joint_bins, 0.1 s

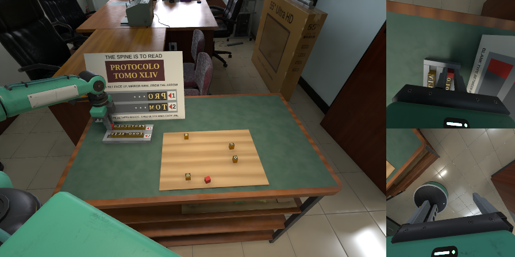R joints 154 79 -131 123 -69 103 -138, 403 -413 325, 0 0 -100, 0 -100 0, 110. L joints 68 82 -82 91 86 -76 -55, 502 606 42, 0 0 -100, 90 43 0, 17. Torso joints 558. Base. Head 25 45. Camera 126 34 602, 64 30 -71, 42 -91 0

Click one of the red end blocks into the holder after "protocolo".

128 128 128 128 128 128 128 255 127 128 128 128 128 129 128 22 128 128 128 128 128 128
